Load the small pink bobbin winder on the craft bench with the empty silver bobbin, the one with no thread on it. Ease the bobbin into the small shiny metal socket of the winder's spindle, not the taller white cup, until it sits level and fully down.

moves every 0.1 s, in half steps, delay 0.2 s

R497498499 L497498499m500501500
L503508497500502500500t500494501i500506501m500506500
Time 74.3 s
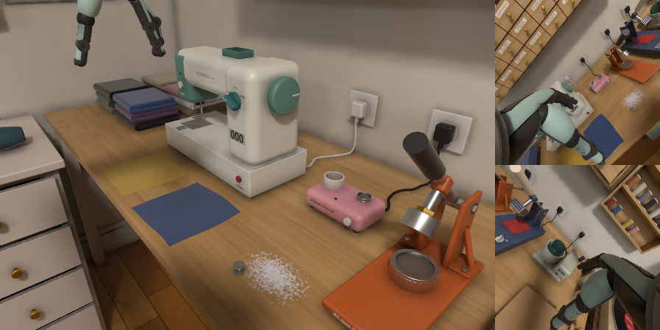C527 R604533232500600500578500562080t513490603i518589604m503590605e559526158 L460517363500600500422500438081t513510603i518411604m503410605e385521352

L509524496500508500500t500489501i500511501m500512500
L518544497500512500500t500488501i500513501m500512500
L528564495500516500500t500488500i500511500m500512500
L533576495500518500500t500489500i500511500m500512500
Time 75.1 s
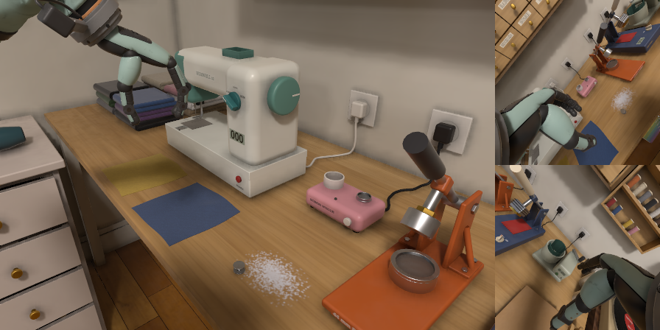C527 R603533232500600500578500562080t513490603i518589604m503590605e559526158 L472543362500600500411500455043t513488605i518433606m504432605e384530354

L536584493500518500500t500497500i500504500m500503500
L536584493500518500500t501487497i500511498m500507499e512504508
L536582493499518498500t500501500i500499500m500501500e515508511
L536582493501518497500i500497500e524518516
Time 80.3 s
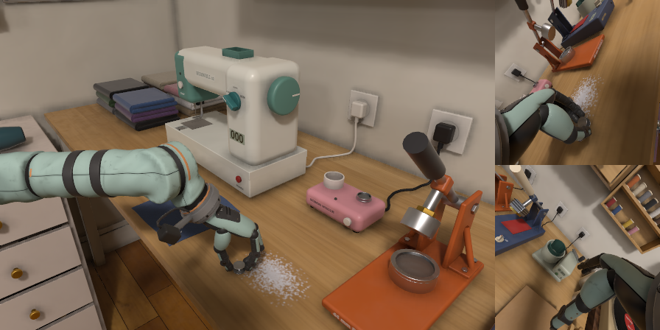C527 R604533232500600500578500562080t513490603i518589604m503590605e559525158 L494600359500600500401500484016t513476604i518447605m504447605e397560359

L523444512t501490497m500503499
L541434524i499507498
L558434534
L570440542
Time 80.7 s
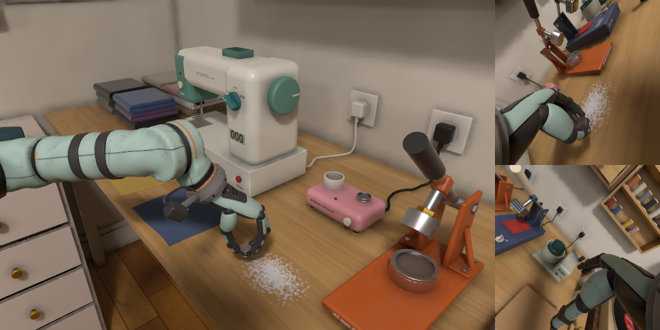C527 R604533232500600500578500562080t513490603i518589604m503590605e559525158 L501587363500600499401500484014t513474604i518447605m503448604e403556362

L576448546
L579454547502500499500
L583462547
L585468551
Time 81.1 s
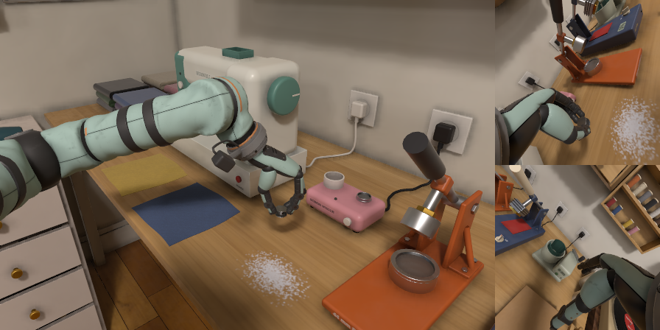C527 R604533232500600500578500562080t513490603i518589604m503590605e559525158 L519577374499600499401499484014t513474604i517447605m503448604e423554365

L588478554
L587488552
L579496549
L571502544
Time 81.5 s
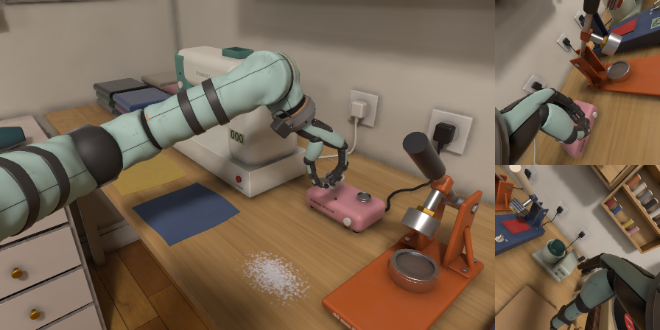C527 R604533232500600500578500562080t513490603i518589604m503590605e559525158 L536573384499600498401499484014t513474604i517447605m503448604e447552362

L561506537
L550510531
L535514522
L524514516
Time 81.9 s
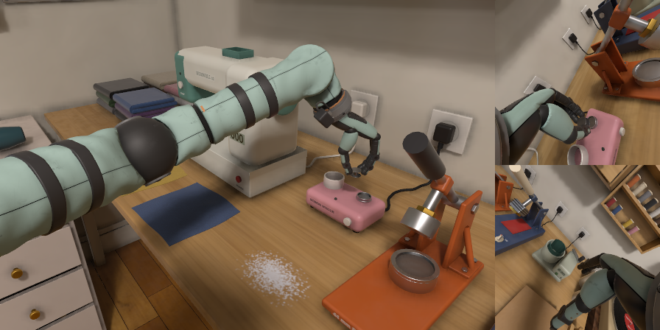C527 R604533232500600500578500562080t513490603i518589604m503590605e559525158 L551575392499600498401499484014t513474604i517447605m503448604e466545354

L510508509
hold
L495500498
hold
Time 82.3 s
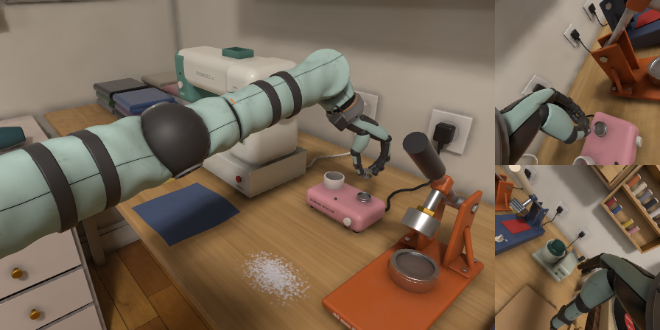C527 R604533232500600500578500562080t513490603i518589604m503590605e559525158 L555577395500600499401500484014t513474604i517447605m503448604e474540348

hold
hold
hold
L492510492
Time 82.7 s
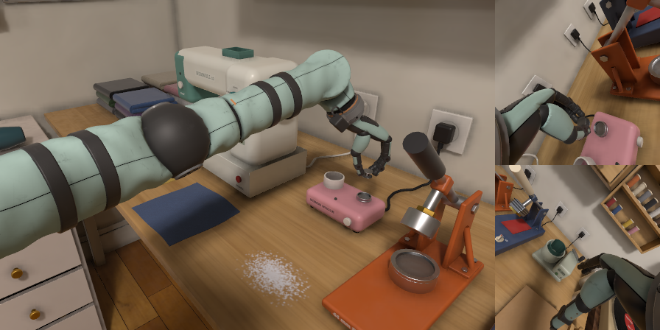C527 R604533232500600500578500562080t513490603i518589604m503590605e559525158 L555577395500600500401500484014t513474604i517447605m503448604e475540348

L491522489
L490528491
L491526495
L494520496
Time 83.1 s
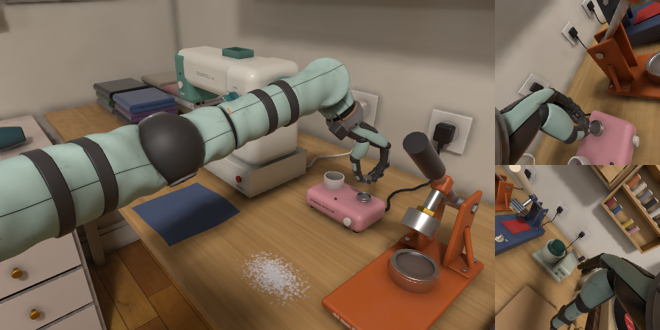C527 R604533232500600500578500562080t513490603i518589604m503590605e559525158 L554582394500600500401500484014t513474604i517447605m503448604e472545350

L496516495
L496510495
L494506496
L494504496
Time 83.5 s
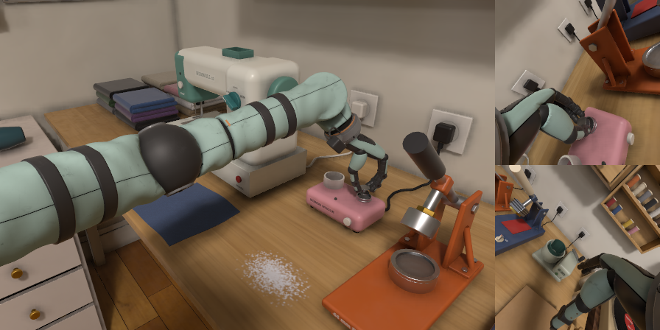C527 R604533232500600500578500562080t513490603i518589604m503590605e559525158 L554586394500600500401500484014t513474604i517447605m503448604e471548350

L494502496
L494502496
L495502498
hold
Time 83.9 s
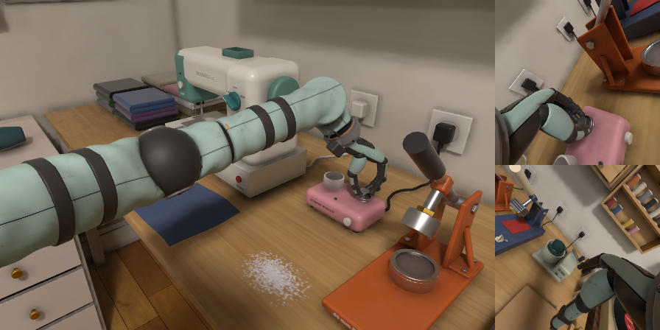C527 R604533232500600500578500562080t513490603i518589604m503590605e559525158 L554587394500600500401500484014t513474604i517447605m503448604e471549350

hold
Lt500494498i500506498
L495502498t500498500i500502500m500501500
Lt500501500i500499500m500499500
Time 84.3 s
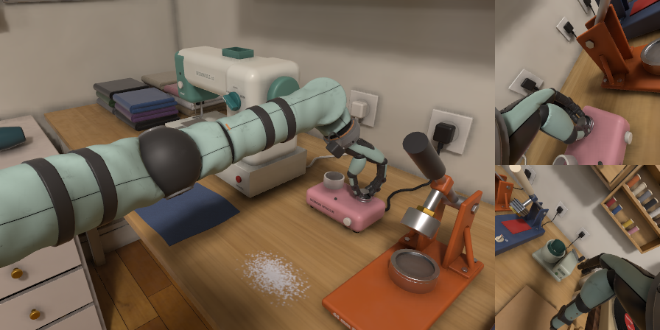C527 R604533232500600500578500562080t513490603i518589604m503590605e559525158 L554587394500600500401500484014t513474604i518447605m503448604e471548350

L494500496t500501500i500498500m500498500
L494498496t500502500i500498500m500498500
L495492498t500502500i500497500m500497500
L495478498t500506500i500493500m500494500
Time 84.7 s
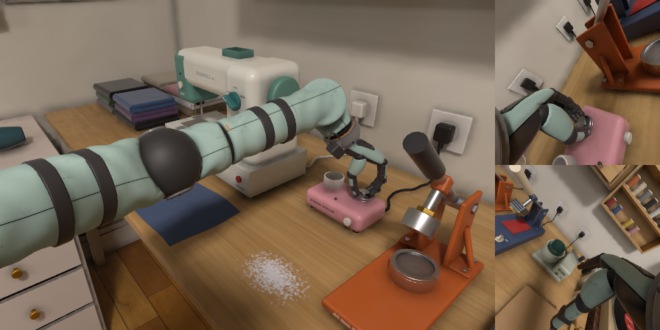C527 R604533232500600500578500562080t513490603i518589604m503590605e559525158 L554588394500600500401500484018t512476604i518445605m503446605e471549350

L494464496t500511500i500488500m500489500
L487446495t500513500i500487500m500486500
L480432493t500510500
L473432494i500495500
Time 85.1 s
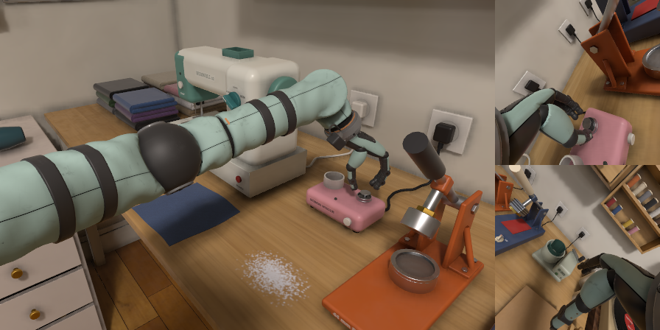C527 R604533232500600500578500562080t513490603i518589604m503590605e559525158 L554581394500600500401500484038t512486604i518434605m503435605e470546351

L469438494
L471448493
L474458496
L483476496
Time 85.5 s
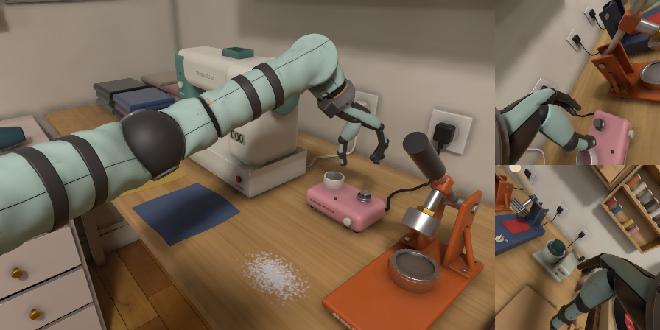C527 R604533232500600500578500562080t513490603i518589604m503590605e559525158 L548567392500600500401500484049t512491604i518429605m503430605e464544355

hold
hold
hold
hold
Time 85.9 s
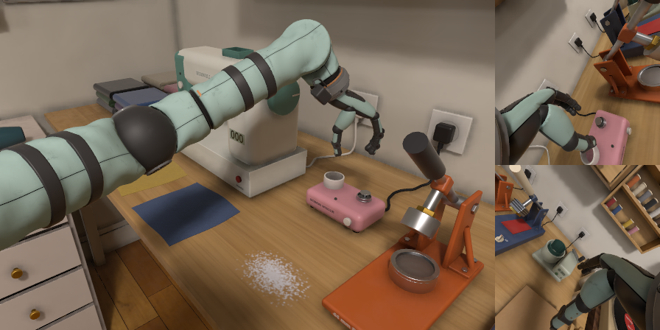C527 R604533232500600500578500562080t513490603i518589604m503590605e559525158 L547565392500600500401500484049t512491604i518429605m503430605e462543356

hold
hold
hold
hold
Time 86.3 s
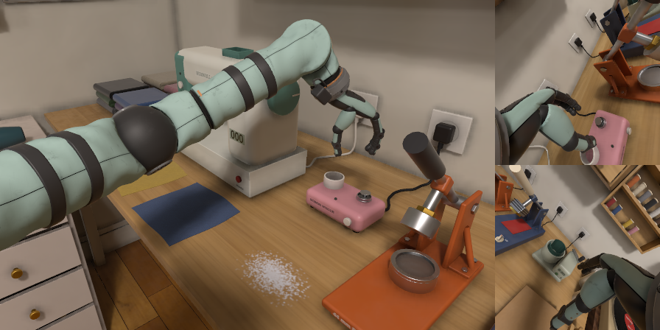C527 R604533232500600500578500562080t513490603i518589604m503590605e559525158 L547565392500600500401500484049t512491604i518429605m503430605e462543356

hold
hold
hold
hold
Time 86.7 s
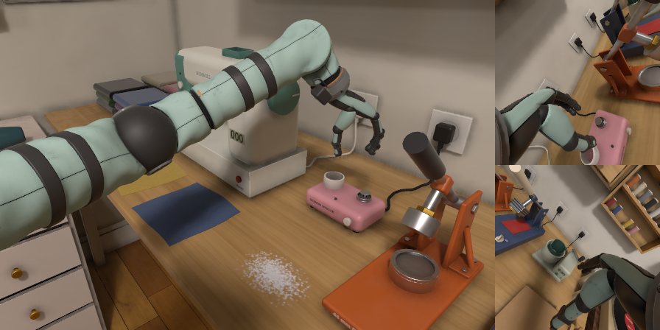C527 R604533232500600500578500562080t513490603i518589604m503590605e559525158 L547565392500600500401500484049t512491604i518429605m503430605e463543356

hold
hold
hold
hold
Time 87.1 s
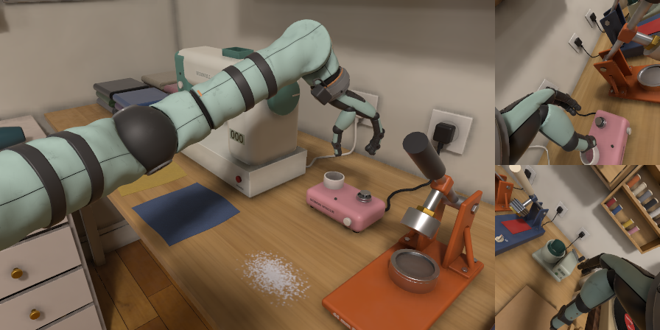C527 R604533232500600500578500562080t513490603i518589604m503590605e559525158 L547565392500600500401500484049t512491604i518429605m503430605e463543356

done
